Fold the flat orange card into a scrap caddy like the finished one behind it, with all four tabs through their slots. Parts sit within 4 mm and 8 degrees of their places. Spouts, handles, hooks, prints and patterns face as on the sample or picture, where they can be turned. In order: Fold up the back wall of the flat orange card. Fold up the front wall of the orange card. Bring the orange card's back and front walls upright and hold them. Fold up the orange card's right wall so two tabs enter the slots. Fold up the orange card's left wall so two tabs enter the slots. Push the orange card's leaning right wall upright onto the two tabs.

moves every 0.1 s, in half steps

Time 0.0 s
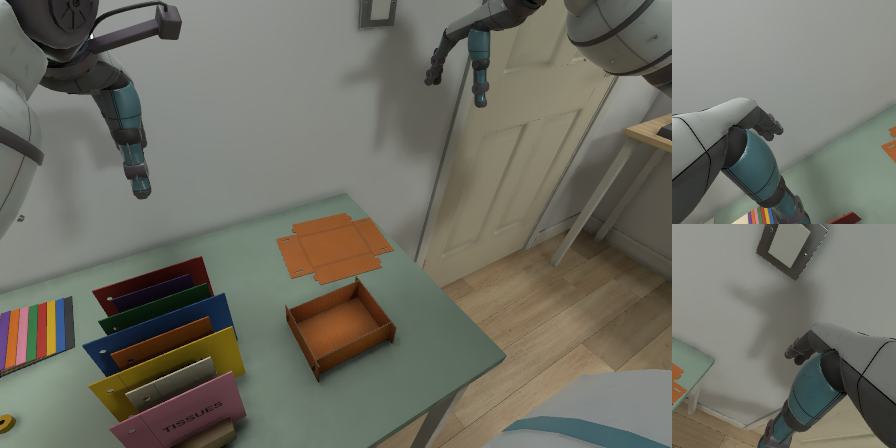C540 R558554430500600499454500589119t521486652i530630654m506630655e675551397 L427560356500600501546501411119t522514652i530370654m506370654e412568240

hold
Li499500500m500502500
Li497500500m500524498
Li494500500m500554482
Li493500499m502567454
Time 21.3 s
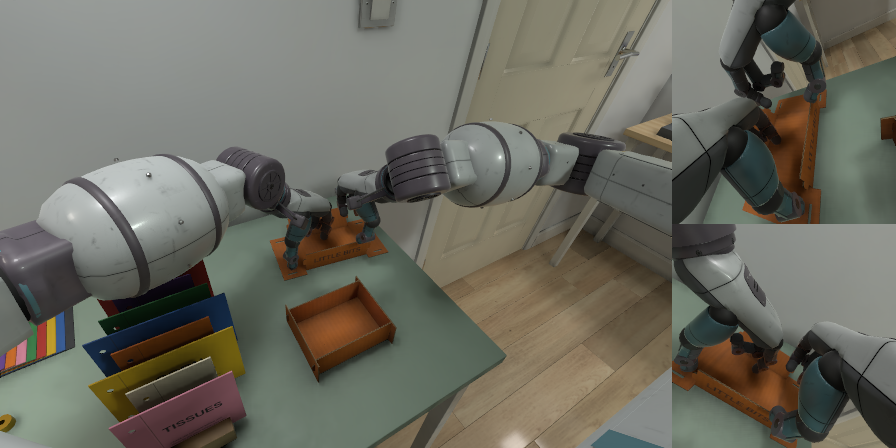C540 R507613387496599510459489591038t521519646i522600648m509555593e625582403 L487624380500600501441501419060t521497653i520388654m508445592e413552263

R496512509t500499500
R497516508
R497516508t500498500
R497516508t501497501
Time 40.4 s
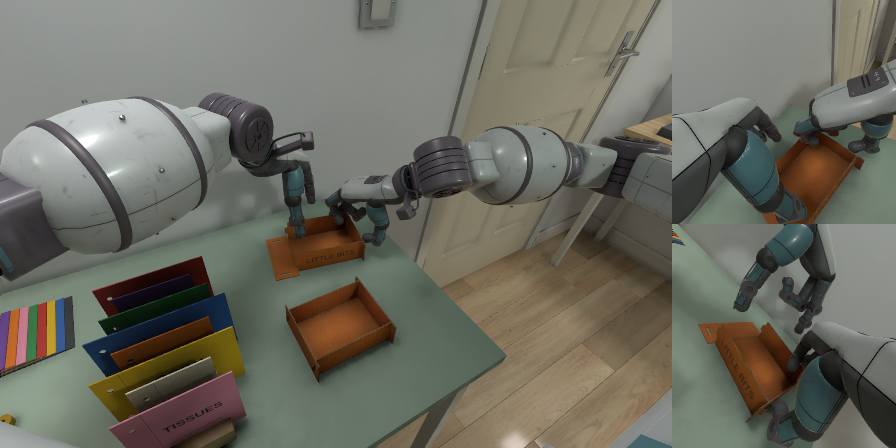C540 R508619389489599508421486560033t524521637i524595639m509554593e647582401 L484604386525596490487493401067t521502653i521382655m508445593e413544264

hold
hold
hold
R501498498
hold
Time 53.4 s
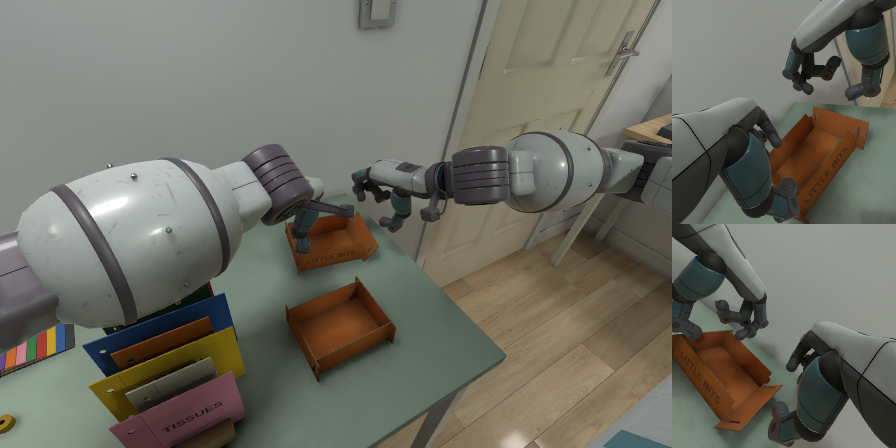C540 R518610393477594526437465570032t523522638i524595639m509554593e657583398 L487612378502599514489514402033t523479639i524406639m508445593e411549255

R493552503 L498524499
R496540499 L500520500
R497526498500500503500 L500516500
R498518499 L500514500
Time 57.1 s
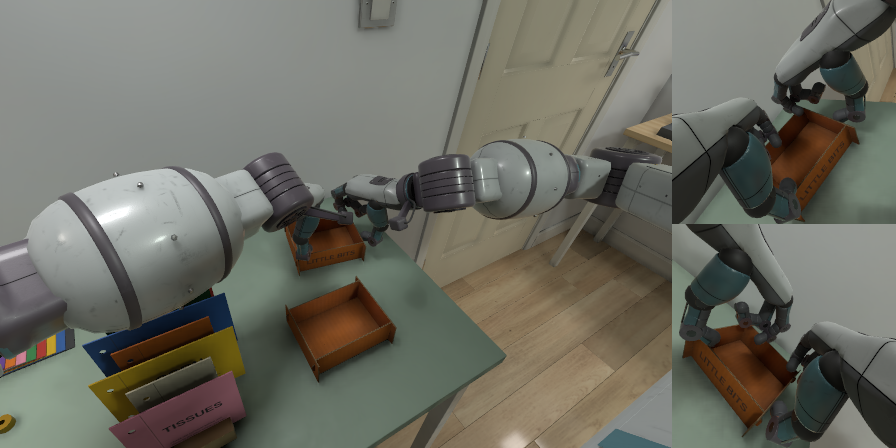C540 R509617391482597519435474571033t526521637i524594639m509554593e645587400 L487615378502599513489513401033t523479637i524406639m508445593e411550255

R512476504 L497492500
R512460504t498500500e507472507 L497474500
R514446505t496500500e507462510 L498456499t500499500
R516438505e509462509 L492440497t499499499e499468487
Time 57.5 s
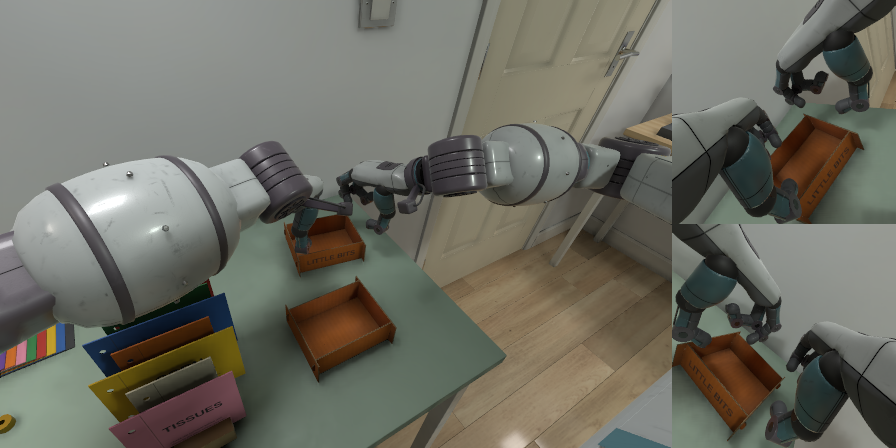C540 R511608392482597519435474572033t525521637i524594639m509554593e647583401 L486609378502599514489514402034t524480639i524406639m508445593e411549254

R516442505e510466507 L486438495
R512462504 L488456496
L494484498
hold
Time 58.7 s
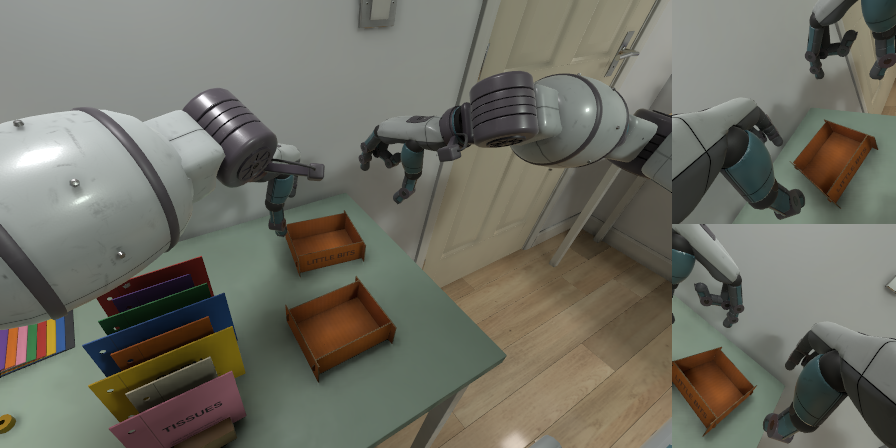C540 R521587392482597519435474572051t523510653i521607654m509554593e654570402 L476592373501599514489515402051t524490653i522393654m508445593e411542242

R530444497t499499500i500501500 L455446470
R523460499t499499500 L460454476
R510478500t499499500 L470464483t499501500
Rt499499500e502496501 L478474489e502488480
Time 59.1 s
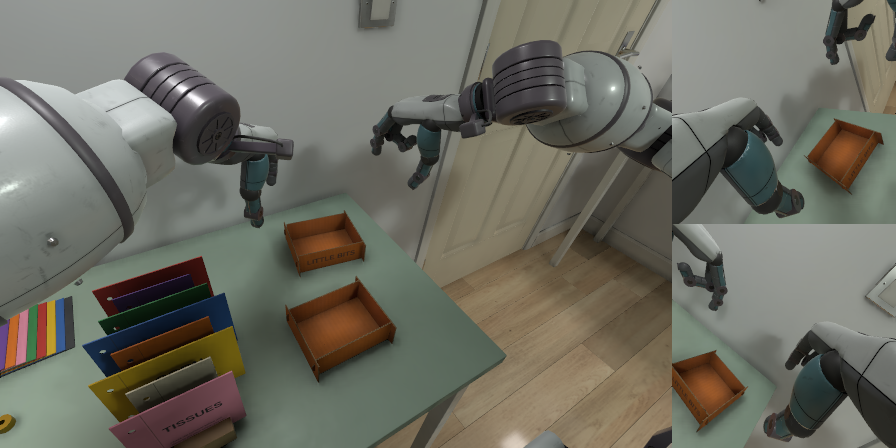C540 R526578391483597519435474571053t522508653i521608654m509554593e657565402 L468582367501599514489514402053t522492653i521392654m508445593e411540232

L487486493
hold
hold
hold
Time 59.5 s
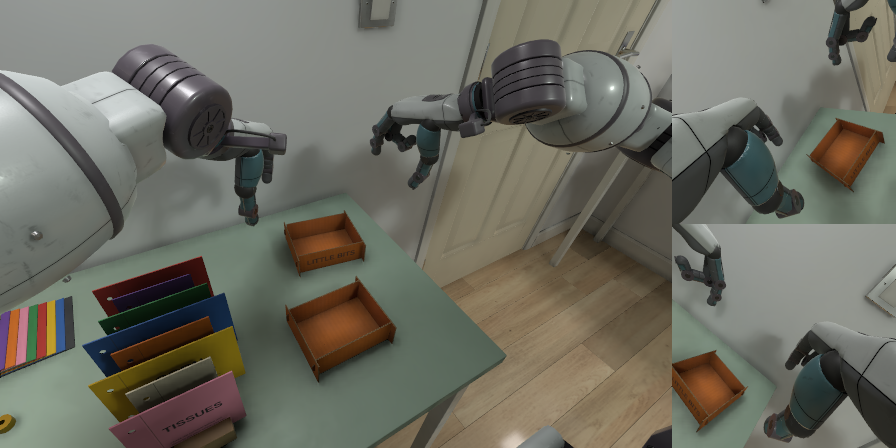C540 R525578391483597519435474572053t522508653i521608654m509554593e657565402 L467580367501599514489514402053t522492653i521392654m508445593e411539231

hold
hold
hold
hold
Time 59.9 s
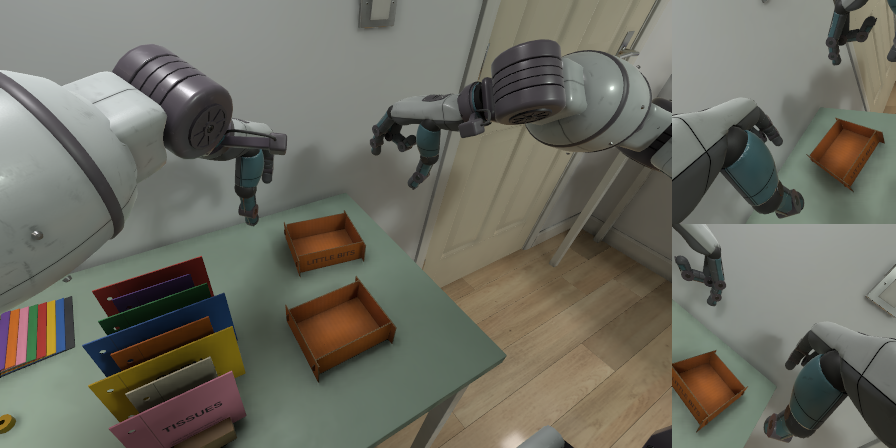C540 R525578391483597519435474572053t522508653i521608654m509554593e657565402 L467580367501599514489514402053t522492653i521392654m508445593e411539231

hold
hold
hold
hold
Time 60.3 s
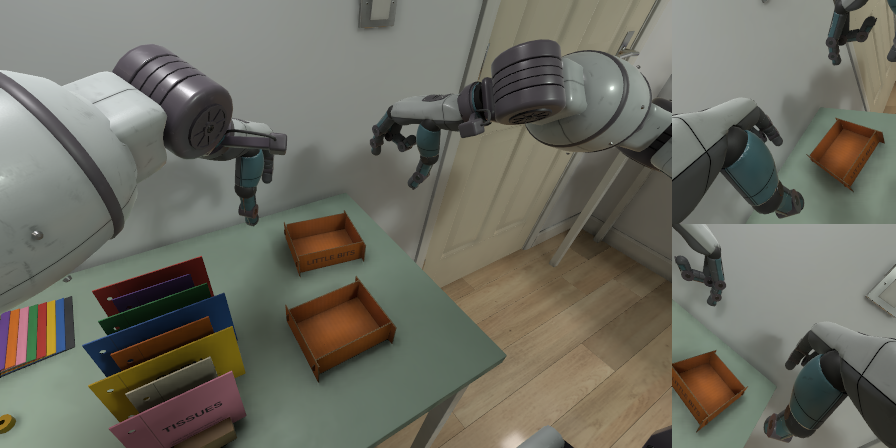C540 R525578391483597519435474572053t522508653i521608654m509554593e657565402 L467580367501599514489514402053t522492653i521392654m508445593e411539231

done
